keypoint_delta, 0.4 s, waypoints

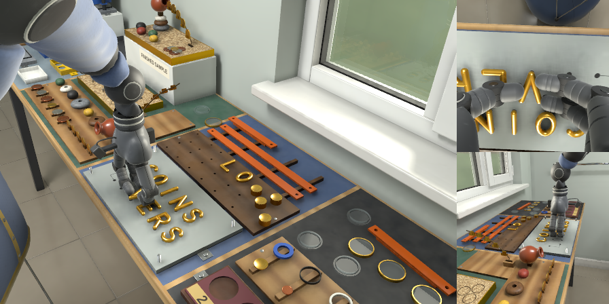R -185 617 763, 2 100 -1, -56 2 82, 17, tips 0 -23 159, 15 12 160, -15 21 160. Base. Camera 623, 1 55 84, 100 -2 0

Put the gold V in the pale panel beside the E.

R500501499505500494495500509t500495500i500504500m500505500 B500500500
